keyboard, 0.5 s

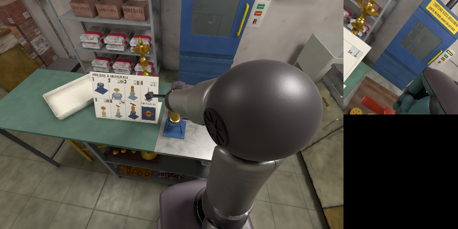R 22 522 515, 4 95 32, 12 -33 94, 0, tips 22 44 81, 17 48 124, 6 43 75, -10 40 67, -23 38 60. Base. Head -6 52. Camera 810, 0 79 62, 100 0 0

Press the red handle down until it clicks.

> f18 w1
